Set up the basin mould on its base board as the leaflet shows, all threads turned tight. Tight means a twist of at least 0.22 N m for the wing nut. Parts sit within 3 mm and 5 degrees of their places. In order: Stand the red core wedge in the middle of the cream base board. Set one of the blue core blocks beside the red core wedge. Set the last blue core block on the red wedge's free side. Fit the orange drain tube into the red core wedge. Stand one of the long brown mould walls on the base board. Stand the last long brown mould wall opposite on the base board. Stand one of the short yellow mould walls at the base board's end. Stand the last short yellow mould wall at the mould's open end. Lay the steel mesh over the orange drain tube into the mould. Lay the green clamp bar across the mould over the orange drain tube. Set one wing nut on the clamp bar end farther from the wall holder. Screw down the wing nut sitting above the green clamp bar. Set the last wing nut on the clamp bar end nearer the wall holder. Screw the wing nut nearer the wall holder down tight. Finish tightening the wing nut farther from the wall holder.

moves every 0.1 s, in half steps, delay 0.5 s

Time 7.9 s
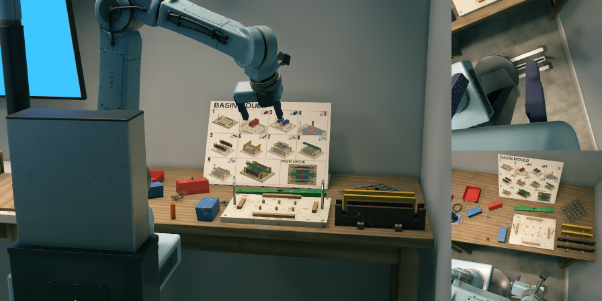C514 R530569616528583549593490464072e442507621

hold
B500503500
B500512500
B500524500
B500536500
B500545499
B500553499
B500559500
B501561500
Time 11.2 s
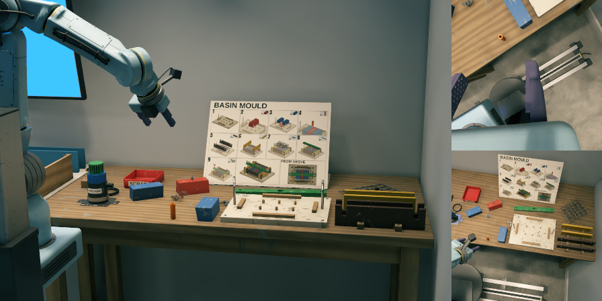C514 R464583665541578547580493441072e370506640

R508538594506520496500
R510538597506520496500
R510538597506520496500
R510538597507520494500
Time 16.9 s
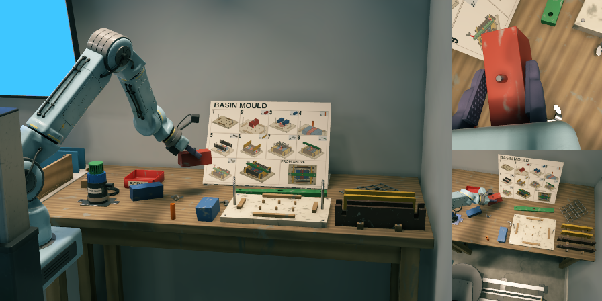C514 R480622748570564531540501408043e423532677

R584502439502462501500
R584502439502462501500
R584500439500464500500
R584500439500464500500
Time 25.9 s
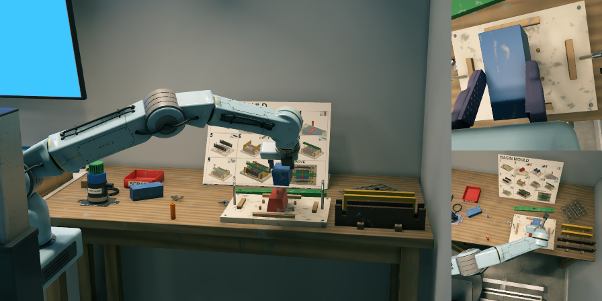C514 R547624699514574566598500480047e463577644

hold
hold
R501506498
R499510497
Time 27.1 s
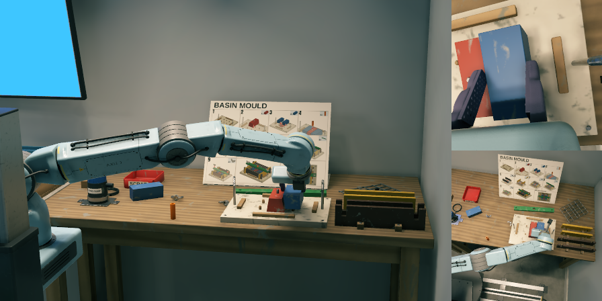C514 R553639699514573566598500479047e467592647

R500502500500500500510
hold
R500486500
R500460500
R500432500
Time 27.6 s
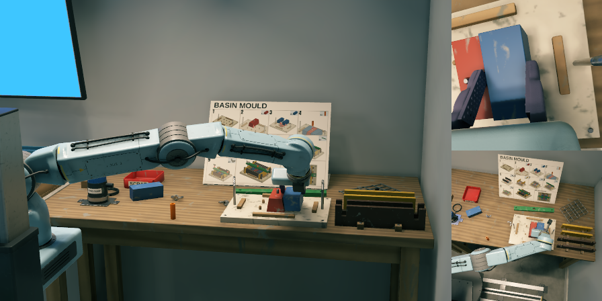C514 R553640699514573567598500479047e467592647

R500422500500500500492
R492432503500502500500
R480454507498504499500
R471472507498506499500e478418469
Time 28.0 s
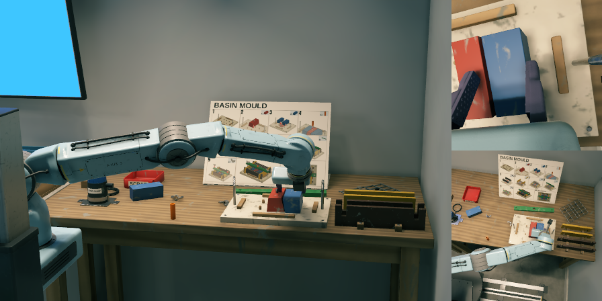C514 R553636699514573567598500479057e467590647

R469480511499508502500e475430470
R468480510499508502500
R457488515497510501500
R445498518497514501500
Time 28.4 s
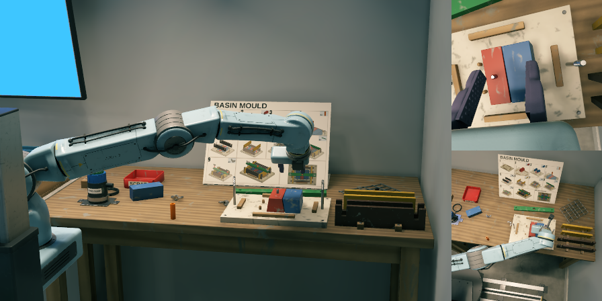C514 R551622700515574566597500478049e464580646

R438504520497514501500
R427508524497516501500
R418510526497520501500
R408512529497522503513
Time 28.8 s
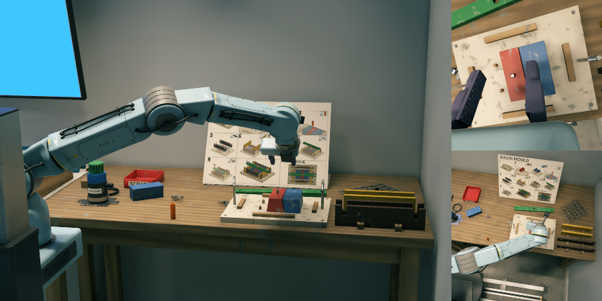C514 R543619702519574564596500471049e458564641

R401514530497524503500
R396516532497524503500
R396514531495524502500
R398514531495524502500
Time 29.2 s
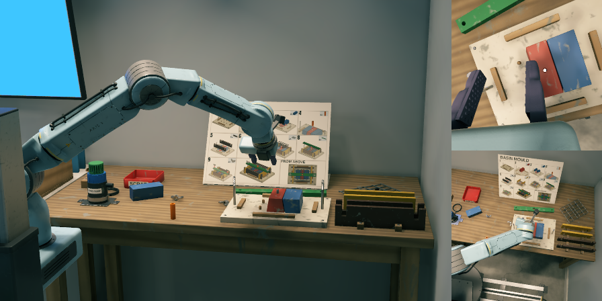C514 R528620708527576560591500459049e449548641

R397514533497524503500
R397514533497524503500
R393514534497526503500
R393514534497526503500
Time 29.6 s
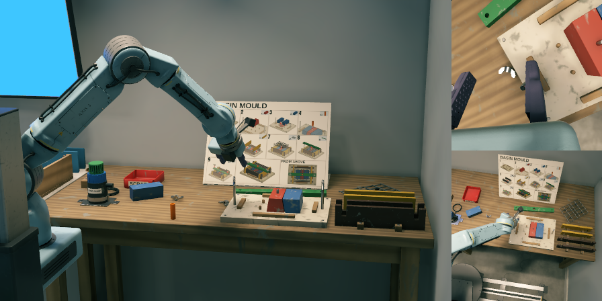C514 R505623714536578552582500443062e436534648

R398512531498524504500
R400514532498524504500e432484560
R398514531496524505500e433488557
R398514531496524505500e431492556
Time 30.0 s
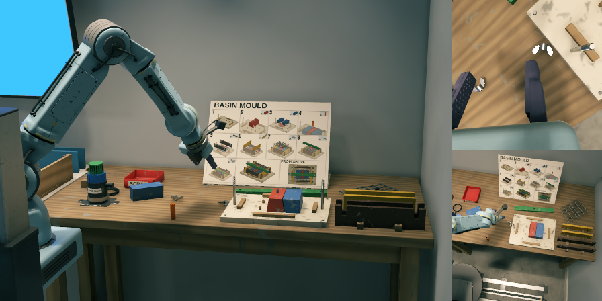C514 R482626722543580543570500429062e421525661

R398516531497524503500e432496554
R403524529498522504500
R413538527498520504500
R438540520498514504500
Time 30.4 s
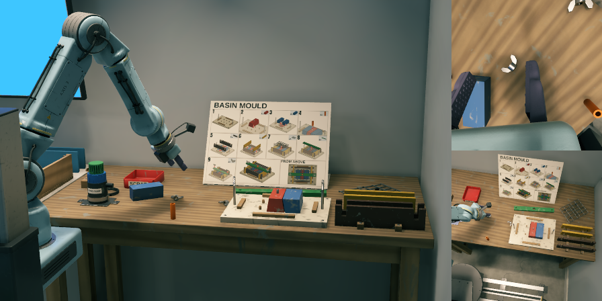C514 R460629728548582533556501417062e406521674

R468524510499508502500
R493506501500502500500
hold
hold
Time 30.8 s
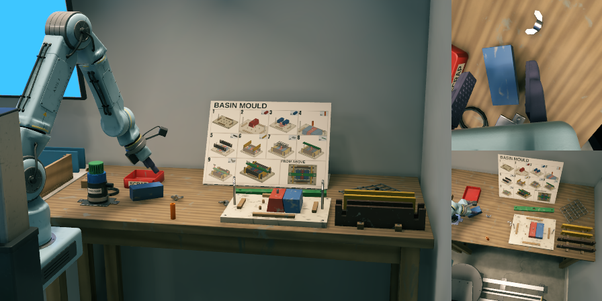C514 R439635734550583523541501409062e395522685

R508524508
R515546515
R514548514
R504530506
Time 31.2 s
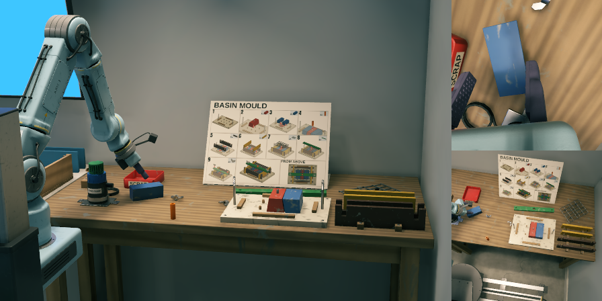C514 R435638735550584521538500408062e394523688

R497514501
hold
hold
hold
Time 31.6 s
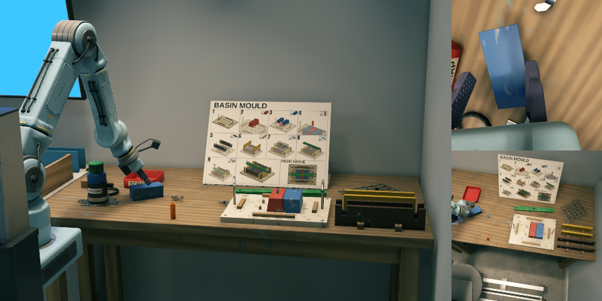C514 R437645738550584521538500408062e398529694

R500500500500502500460
R500500500500502500460
R500500500500500500460
R500500500500500500460
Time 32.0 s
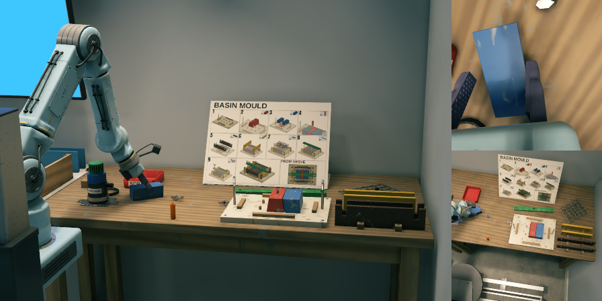C514 R437647738550584521538501408062e399530695

R500500500500500500490
R500500500500500500490
R502494501500498500490
R508468497500496500500
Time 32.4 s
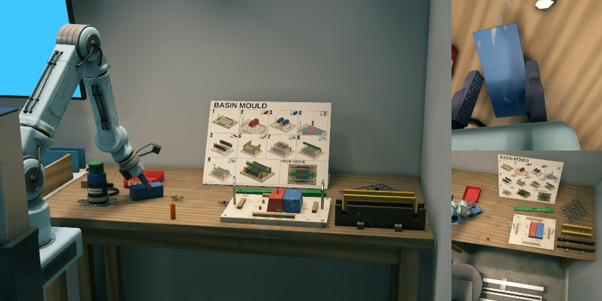C514 R437647738550584521538501407048e399530695

R520440493500494500500
R546436482500486500500
R573448474500478500500
R594460467500474500500
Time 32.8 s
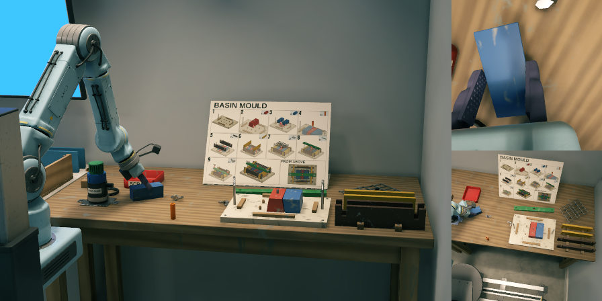C514 R437647738550584521538500408047e399530695

R596468466500472500500
R597472464500472500500
R597472464500472500500
R597470464500472500500
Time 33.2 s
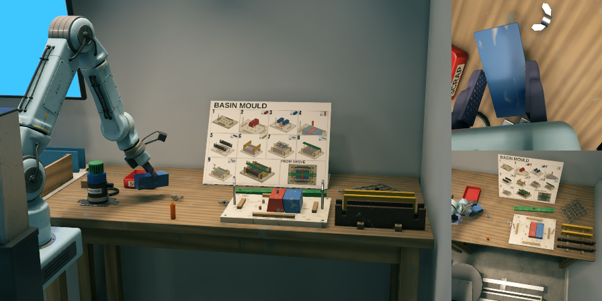C514 R447634734548584526548500412047e398523684

R597470464500470500500
R597470464502470501500
R597472464502472501500
R597472464501472498500
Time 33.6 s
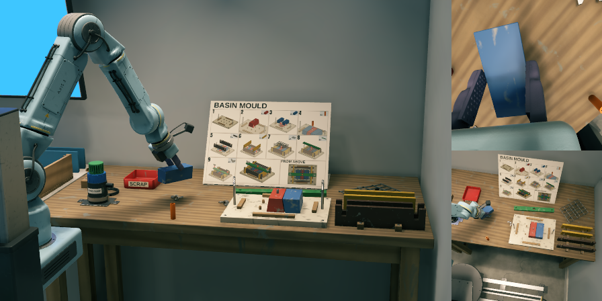C514 R468628727541584535565500424047e408522675

R597472464501472498500
R597470464500472500500e564538470
R594472466500472500500
R595474464500470500500
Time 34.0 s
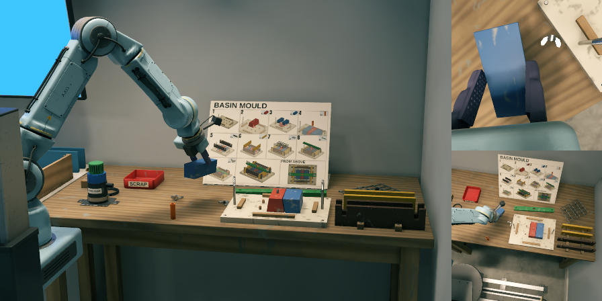C514 R490622720532584544580500440047e418525669

R595484464502470501500
R582512469502476501500
R566544477501482498500
R540566488501488498500
